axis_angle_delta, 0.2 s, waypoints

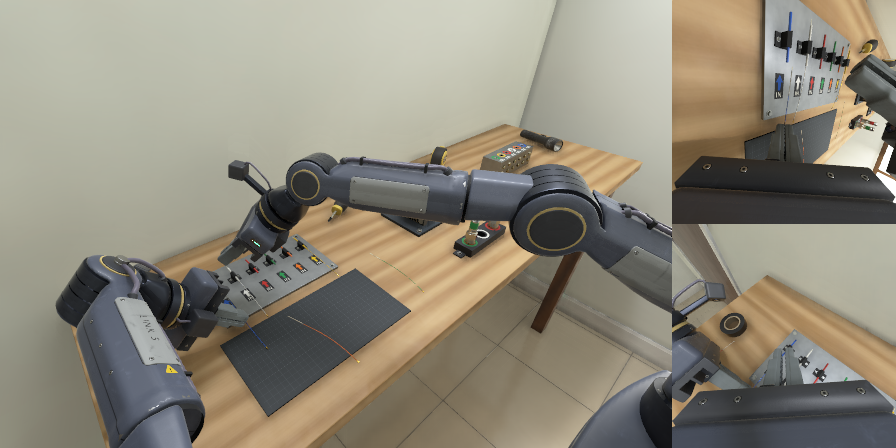R 705 246 98, 50 50 -71, 70 -71 0, 4. L 626 278 30, 2 -69 -72, -2 -72 69, 0. Camera 209 420 499, 63 -54 -56, -64 -77 1

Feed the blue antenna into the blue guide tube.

right position: 0.0 0.0 0.0; gripper: 0.7
left position: 0.1 0.1 -0.5; rotation: 0.08 1.00 -0.01 1.2; gripper: 0.4
